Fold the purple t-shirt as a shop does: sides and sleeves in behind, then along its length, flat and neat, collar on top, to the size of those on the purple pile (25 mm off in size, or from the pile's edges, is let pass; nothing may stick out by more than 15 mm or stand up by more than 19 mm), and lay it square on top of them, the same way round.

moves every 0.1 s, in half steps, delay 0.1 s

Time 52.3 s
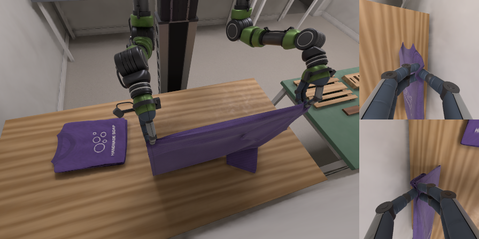C558 R486625310513589457464544582000t500489645i512505646m488506646e467614429 L635626356513589457515455412000t500507644i512493646m488493646e584613465

R490532535505500503500 L491532536506500501500
R489532537506500501500 L490532535506500501500
R488530534506500501500 L490532535506500501500
R488532534508500502500 L490532535506500501500
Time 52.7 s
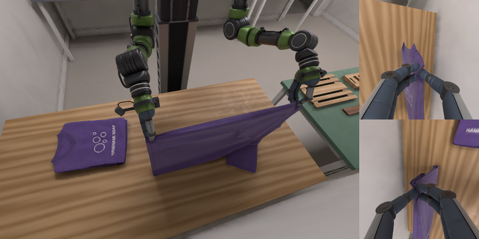C558 R484631316513591460463541583000t500489645i512505646m488506646e466615434 L634631361512591460516459410000t500507644i512493646m488493646e582615469

R488532534508500502500 L491530534506500501500
R490532535508500502500 L491530534507500504500
R491530534505500503500 L491530534507500504500
R491532534505500503500 L490532535506500501500
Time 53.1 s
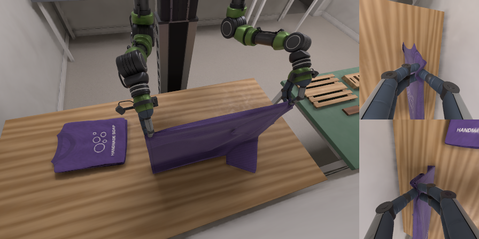C558 R482638323511593465463537585000t500489644i512505646m488506646e466616440 L632638368511593465516463408000t500507644i512493646m488493646e579616474

R488532534505500503500 L490532535506500501500
R488532534506500501500 L490532535506498501500
R488530534506500501500 L490532535508498502500
R489532533508500502500 L491532534508500502500
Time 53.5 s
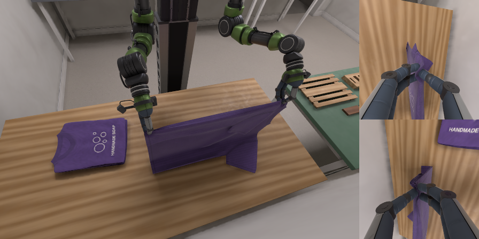C558 R480643328510594468462534586000t500489644i512505646m488506646e465616444 L630643373510594468517467407000t500507644i512493646m488493646e576616478

R490530531508500502500 L491530532
R493520521 L495520522503500502500
hold
R499500506
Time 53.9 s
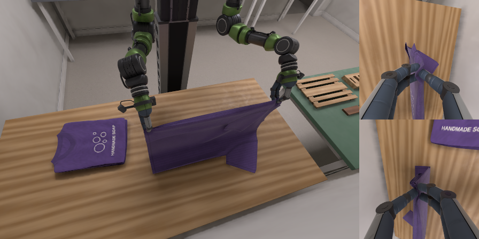C558 R479648332509595472462530588000t500489644i512505646m488506646e465617448 L629648378509595471517470406000t500507644i512493646m488493646e574617481

hold
hold
hold
hold
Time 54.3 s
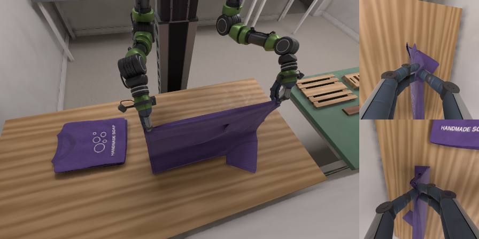C558 R479648333509595472462530588000t500489644i512505646m488506646e465617449 L629648378509595472518470406000t500507644i512493646m488493646e574617481

hold
hold
hold
hold
